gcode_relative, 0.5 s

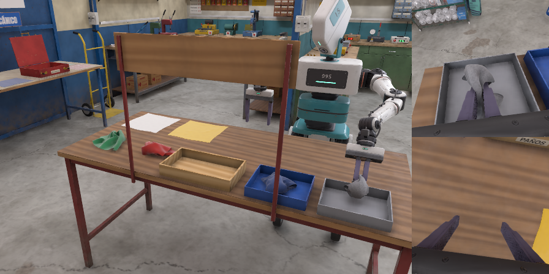R 434 -286 953, 0 0 -100, -4 -100 0, 102. L 801 198 877, 66 -2 -75, -3 -100 0, 13. Base. Camera 1971 86 1523, -85 -36 -39, -39 92 0

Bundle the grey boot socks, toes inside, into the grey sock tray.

T2 G91 G1 X3.7 Y0.3 Z-24.6 A0.0 B0.0 C0.0 S8.9
